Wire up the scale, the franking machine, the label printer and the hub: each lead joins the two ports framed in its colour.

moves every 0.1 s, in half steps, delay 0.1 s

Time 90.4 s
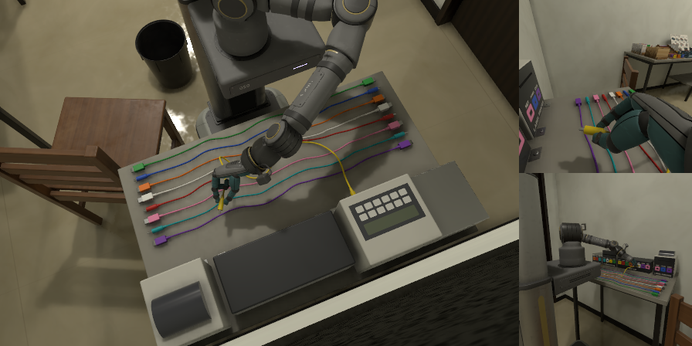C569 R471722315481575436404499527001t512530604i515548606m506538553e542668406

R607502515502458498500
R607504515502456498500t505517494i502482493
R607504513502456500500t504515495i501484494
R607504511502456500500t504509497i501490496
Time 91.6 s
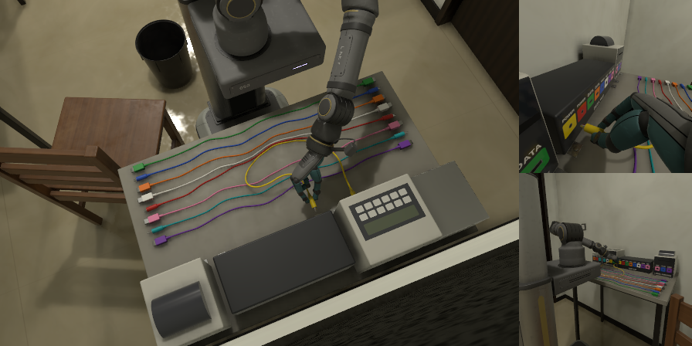C569 R519728316523576439407499464002t514529605i513548606m506538553e543659426

hold
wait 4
R496500497
hold
hold
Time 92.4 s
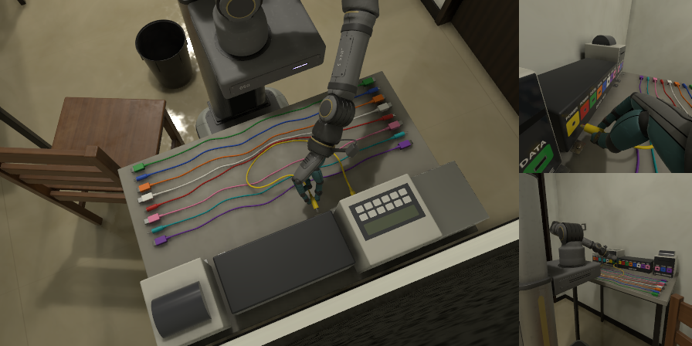C569 R519728316523576440407499464002t514529605i513548606m506538553e543659425

hold
R501502492
R504506484
R505506480498500500500
R504502484
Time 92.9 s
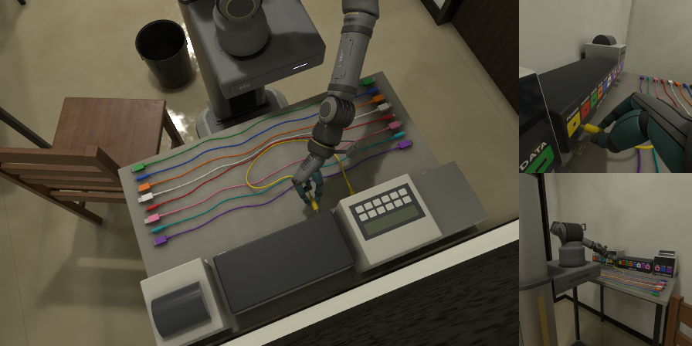C569 R520729314523576439407499464002t514529605i513548606m506538553e543661423

R502500488t500510497
R503498490500502498500
R505500491500508498500
R505500491500514500500
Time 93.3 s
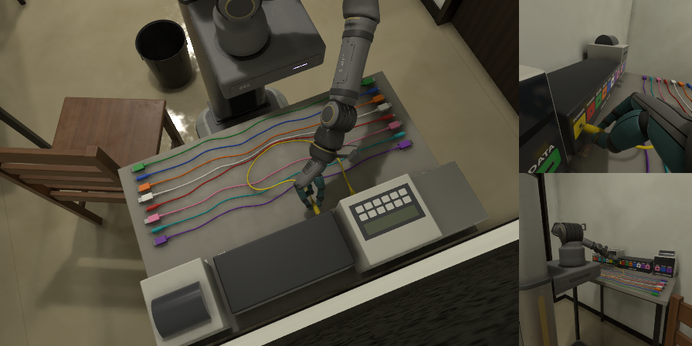C569 R521729312523576439406500465002t513529605i513548606m506538553e543662423

R505500493500514500500t502511497i502488497
Rt503513496i503486496
Rt503514495i503484494
Rt504516494i503482492
